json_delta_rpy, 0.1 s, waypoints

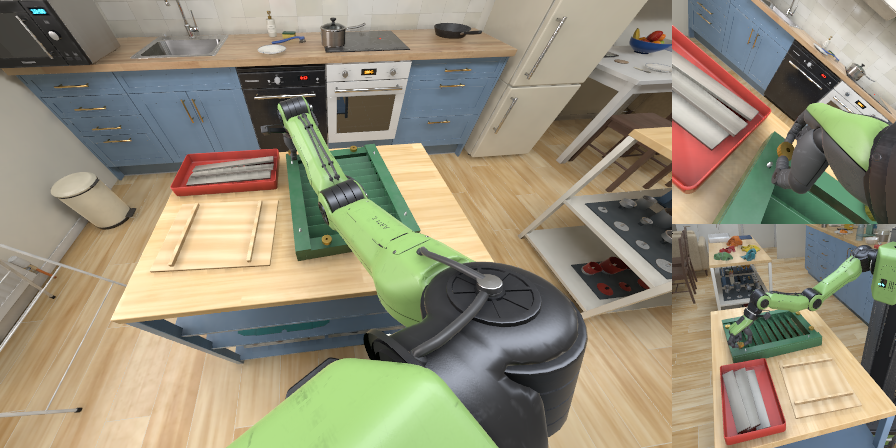R 748 -303 73, 2 0 -100, 94 -33 1, 9, tips 18 30 106, 18 64 108, 6 44 64, -10 42 57. Base. Head -35 52. Camera 112 -42 540, 51 -35 -79, -57 -82 0

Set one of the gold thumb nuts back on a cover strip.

{"arm": {"position": {"x": -14.0, "y": 12.3, "z": 1.1}, "rotation": {"roll": 0.2, "pitch": 1.1, "yaw": 1.0}, "grip": 0.00, "thumb": {"thumb_x": 0.0, "thumb_y": 3.9, "thumb_z": -2.1}, "index": {"index_x": 1.2, "index_y": -7.3, "index_z": -2.9}, "middle": {"middle_x": 0.0, "middle_y": 0.7, "middle_z": -0.5}, "ring": {"ring_x": 0.0, "ring_y": 0.6, "ring_z": -1.0}}, "head": {"pan": 0.1, "tilt": 0.0}}
